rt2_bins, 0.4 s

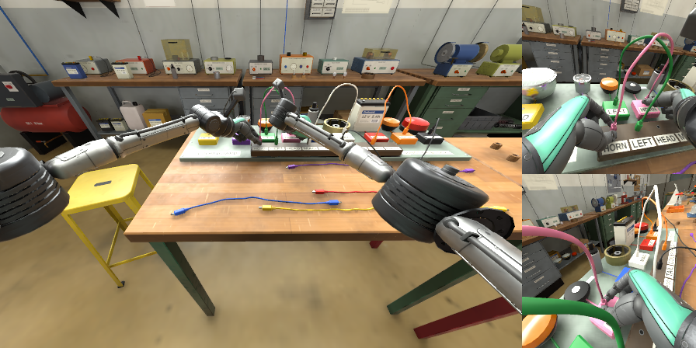R 806 -119 921, 68 18 -72, 26 -96 1, 0, tips 15 36 124, 17 56 126, 7 45 63, -10 43 56, -22 42 51. L 734 11 920, 11 -68 -72, -99 -14 -2, 0, tips 15 -38 124, 18 -58 126, 7 -45 63, -11 -43 56, -22 -42 52. Base. Head 0 27. Camera 187 0 1221, 77 0 -64, 0 -100 0

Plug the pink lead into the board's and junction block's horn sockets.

0 127 128 130 128 128 128 231 126 101 137 124 158 138 128 127 136 128 126 134 129 126 134 127 128 131 128 128 128 252 126 148 136 126 109 137 128 128 128 128 128 128 128 128 128 128 128 128 128 128
